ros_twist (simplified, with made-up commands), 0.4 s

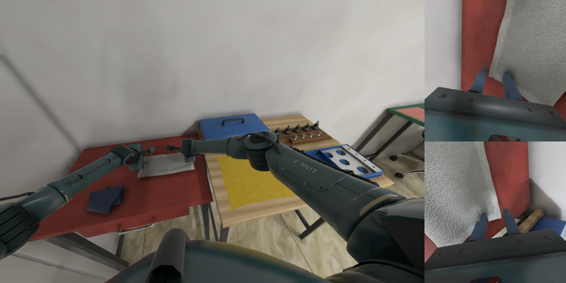R 674 -17 832, 64 2 -76, 77 -2 64, 34. L 682 210 833, 63 -7 -77, -77 3 -64, 35. Base. Camera 111 -19 1381, 74 -17 -65, -22 -98 0

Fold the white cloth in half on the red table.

right_twist: {linear: {x: -0.034, y: -0.009, z: 0.118}, angular: {x: 0.03, y: 0.36, z: 0.00}}
right_gripper: {position: 0.040}
left_twist: {linear: {x: -0.049, y: 0.004, z: 0.116}, angular: {x: -0.01, y: 0.30, z: -0.02}}
left_gripper: {position: 0.050}
cmd_vel: {linear: {x: 0.000, y: 0.000}, angular: {z: 0.000}}
